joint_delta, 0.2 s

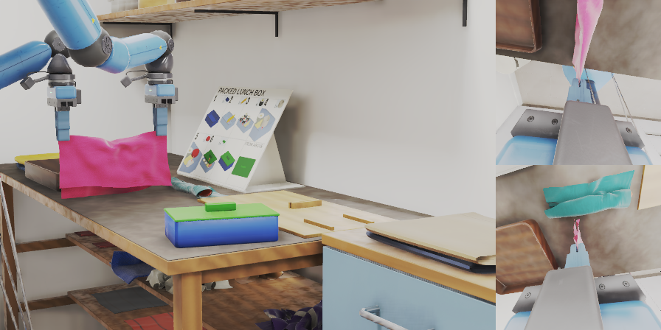R joints -34 38 60 0 -98 40, 554 104 161, 0 0 -100, -10 -99 0, 2. L joints -22 -17 132 0 -115 16, 297 129 161, 0 0 -100, -10 -99 0, 2. Torso joints 759. Base. Camera -421 -1776 344, 55 83 -13, 83 -55 -1

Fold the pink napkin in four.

R505491517483478497498 L495502500524504510498 B500500500
